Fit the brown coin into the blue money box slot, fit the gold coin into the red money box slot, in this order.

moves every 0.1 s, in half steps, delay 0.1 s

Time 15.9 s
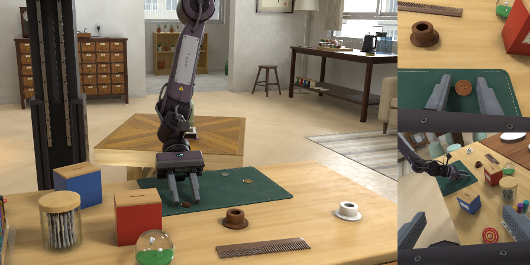C515 R369534470590543506498516401110e271467525 L494604472519556420403499476037e498497554

hold
hold
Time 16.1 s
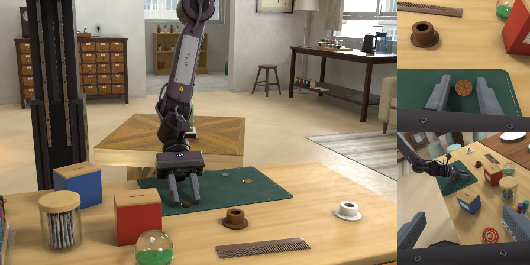C515 R369534470590543506498516401110e271467525 L494604472519556419403500476033e498497554

L499500502500500500495
hold
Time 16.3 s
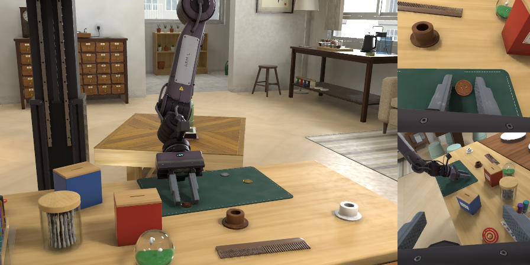C515 R369534470590543506498516401110e271467525 L494604472519556420403500476027e498497554

L501500502500500500495
hold
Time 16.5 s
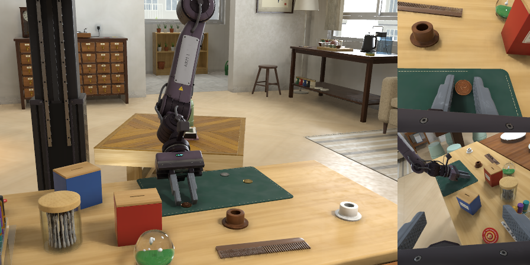C515 R369534470590543506498516401110e271467525 L494604472519556419403500476024e498497554

L501500502500500500495
hold
L501500502501500502495
hold
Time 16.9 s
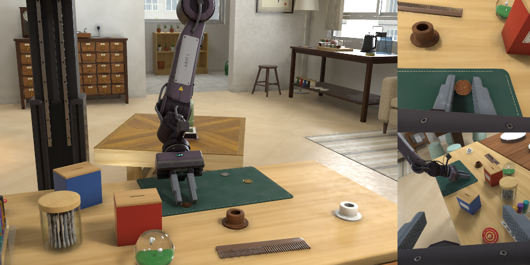C515 R369534470590543506498516401110e271467525 L494604472519556419403500476024e498497554

hold
L496474501
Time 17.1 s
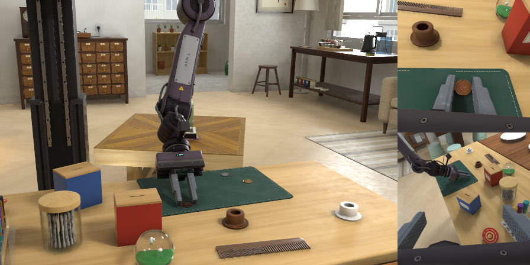C515 R369534470590543506498516401110e271467525 L494604472519556420403499476024e498497554

L488446501499496502500
L476428503494480522500
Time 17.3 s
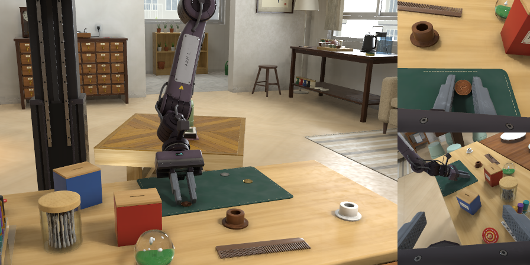C515 R369534470590543506498516401110e271467525 L494602472519556420403499476024e499496555

L462424504489462542500
L456434506484450554500
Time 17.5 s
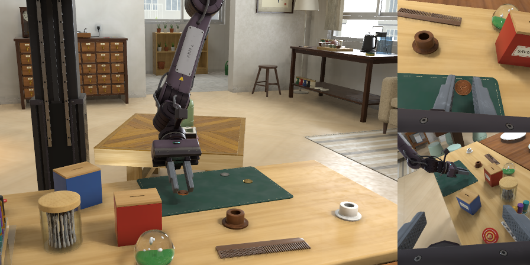C515 R369534470590543506498516401110e271467525 L491595472520557420405492470024e504491557

L454450505481446559500
L452460505479444560500
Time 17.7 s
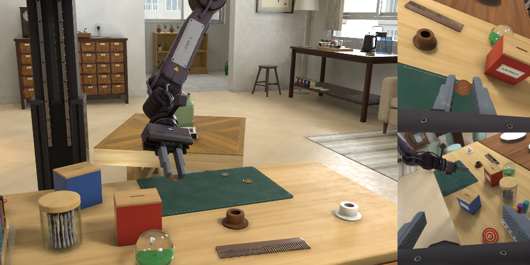C515 R369534470590543506498516401110e271467525 L486587473524557421416471454024e505490560

L450466508477444558500
L449474510475444559500e466530513
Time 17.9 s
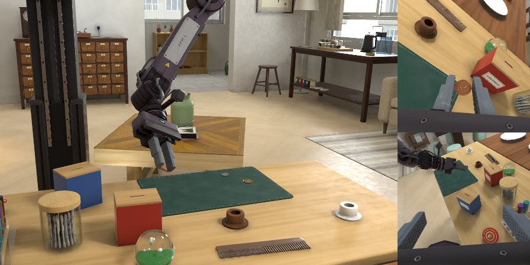C515 R369534470590543506498516401110e271467525 L481583473527557422436450441024e504491563

L449478510475444559500
L448480508475444559500
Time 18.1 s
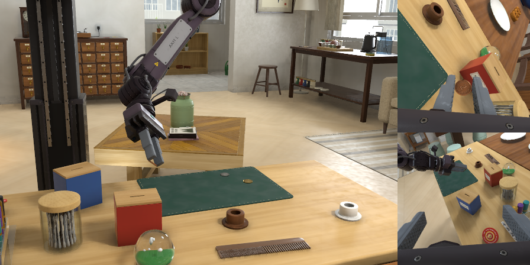C515 R369534470590543506498516401110e271467525 L475580474531556423463433436024e500494565

L448484508474444557500
L446488509475442559500
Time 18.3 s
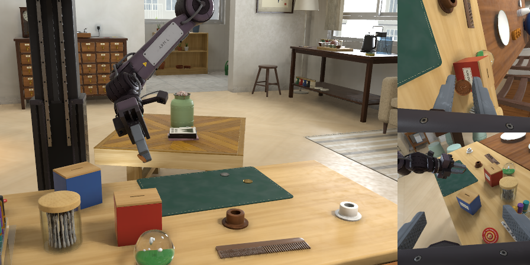C515 R369534470590543506498516401110e271467525 L470578475535556425494422438024e495498567

L444490509479442560500
L446492507483442559500
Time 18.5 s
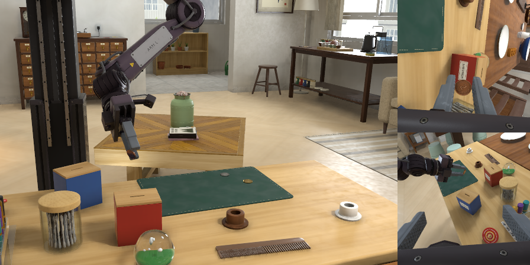C515 R369534470590543506498516401110e271467525 L464576475538558428525418448024e489503569

L446494507483440559500
L446496507485440558500
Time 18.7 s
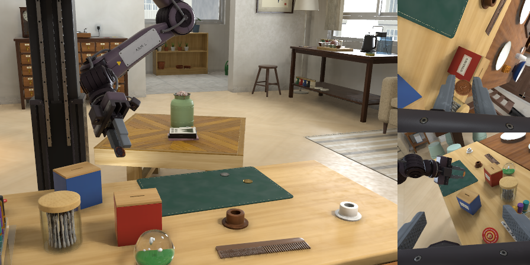C515 R369534470590543506498516401110e271467525 L458575476540562433553424462024e481506571

L448498506489438557500e430522503
L448500506491436557500e427520498
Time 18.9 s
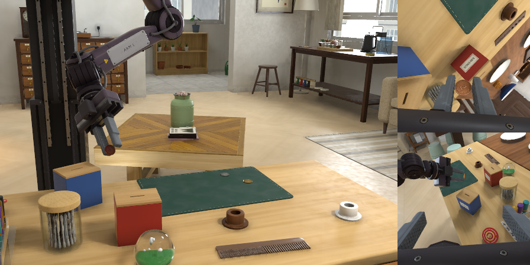C515 R369534470590543506498516401110e271467525 L451575477541567438576437482024e473509572

L447502504492436554500
L449504504494432552500
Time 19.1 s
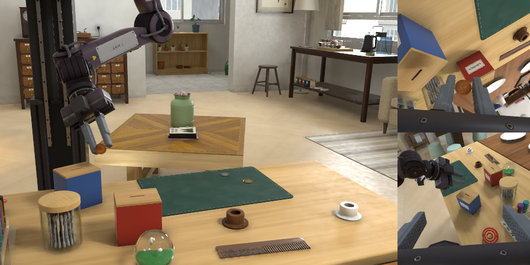C515 R369534470590543506498516401110e271467525 L445575477540574446589455504024e465511572

L453508503497432549500
L459512503500436544500
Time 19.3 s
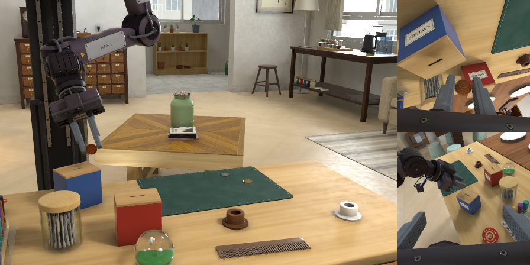C515 R369534470590543506498516401110e271467525 L440576477538580454592474529024e456513571

L466516503501444539500
L476520503504462528500
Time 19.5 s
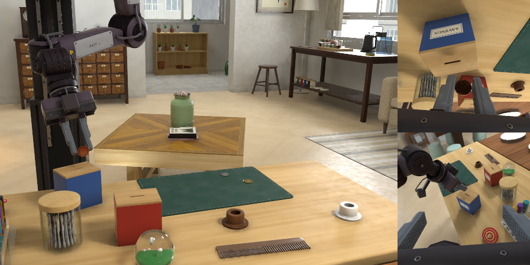C515 R369534470590543506498516401110e271467525 L435577477534586463585489552024e447513570

L488522501507480517500
L496512501503492510500
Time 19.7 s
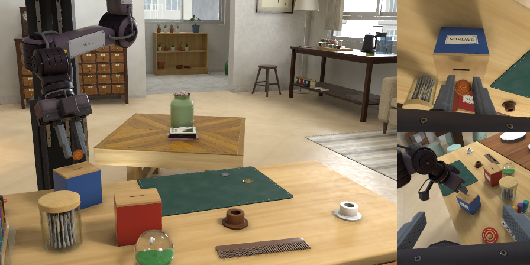C515 R369534470590543506498516401110e271467525 L432579477529590469576497565024e441513569

L501502502501498504500
hold
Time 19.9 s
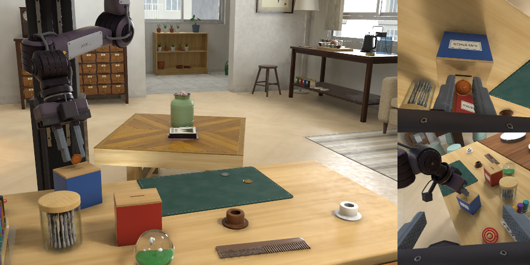C515 R369534470590543506498516401110e271467525 L431581477527592472574499568024e440513569

hold
L507506504498500501500
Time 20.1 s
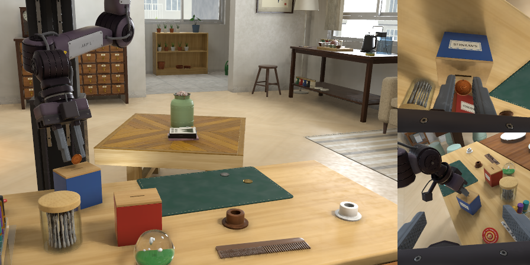C515 R369534470590543506498516401110e271467525 L431581477527592472574499568024e440513569

L514510506e512500507
L509510504
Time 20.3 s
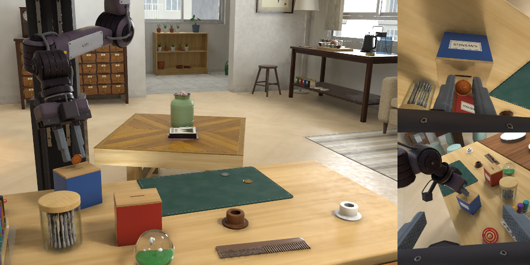C515 R369534470590543506498516401110e271467525 L431582477527592472574500568024e440513569

L502506501
L499504498
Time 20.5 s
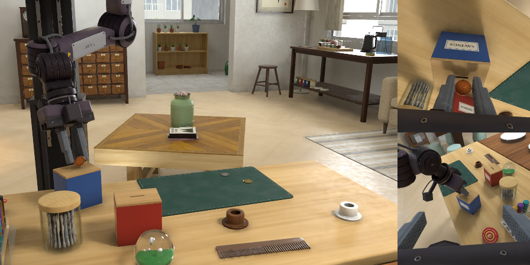C515 R369534470590543506498516401110e271467525 L432583478526592471574500568024e441513570

L497504497
L495504497
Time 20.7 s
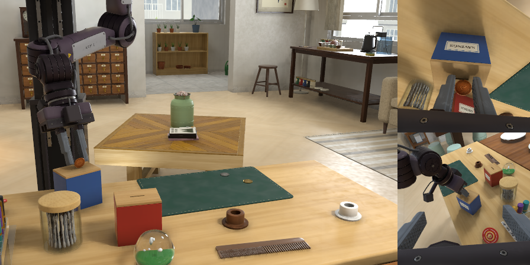C515 R369534470590543506498516401110e271467525 L432583477526592471574500568024e441513570

L498502499
L500502500
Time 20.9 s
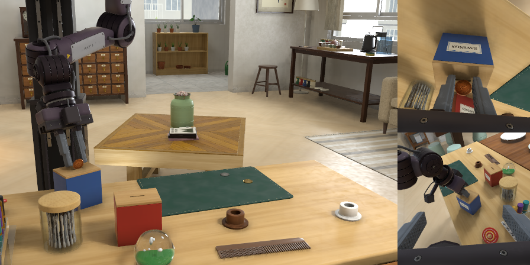C515 R369534470590543506498516401110e271467525 L432584477527592471574500568024e440513569

L501502502
hold
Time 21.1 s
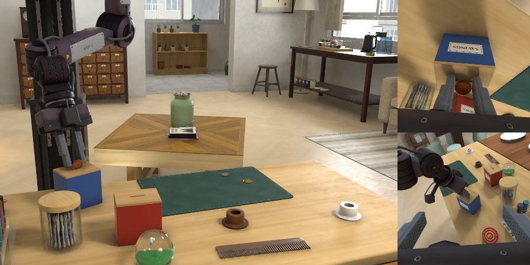C515 R369534470590543506498516401110e271467525 L432584477526592471574500568024e440513569

hold
hold
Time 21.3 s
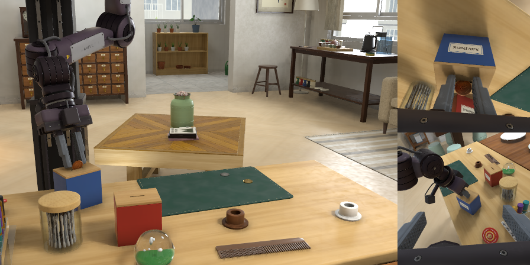C515 R369534470590543506498516401110e271467525 L431585477526592471574500568024e440513569

L501498502500500500515
L501498502500500500513
